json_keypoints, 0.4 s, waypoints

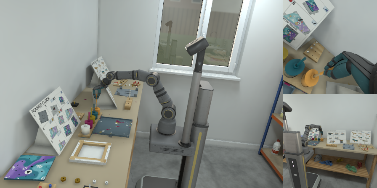R 610 -94 976, 0 0 -100, 99 -16 0, 0, tips 13 33 105, 18 45 105, 3 44 106. Base. Camera 225 1513 1625, 3 -94 -34, -99 -6 9
{"arm": {"points": [609.6, -93.8, 1095.5, 599.9, -92.6, 975.5, 619.6, -95.8, 975.5], "thumb": [13.4, 33.3, 104.7], "index": [18.3, 45.0, 105.2], "middle": [2.7, 43.7, 106.1]}, "base": [0.0, 0.0, 0.000]}

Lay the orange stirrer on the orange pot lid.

{"arm": {"points": [608.3, -90.7, 1051.5, 598.6, -89.6, 931.5, 618.5, -92.9, 931.5], "thumb": [13.0, 36.2, 103.1], "index": [17.9, 43.1, 104.5], "middle": [3.1, 41.9, 105.1]}, "base": [0.0, -0.2, 0.000]}
